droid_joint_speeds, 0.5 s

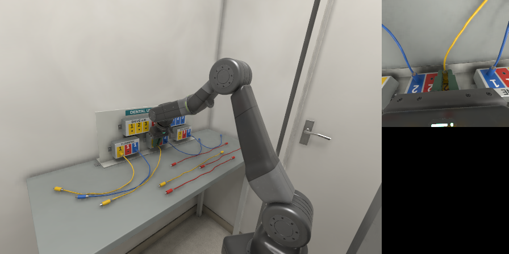R joints -40 40 72 -5 44 10, 607 353 907, 35 22 -91, -53 85 0, 11. Torso joints 345. Base. Camera -254 387 1298, 92 -23 -31, -22 -97 8

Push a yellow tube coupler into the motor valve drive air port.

[0.00, 0.00, -0.01, 0.00, 0.01, 0.00, 0.78, 0.000, -0.001, -0.001, 0.000]
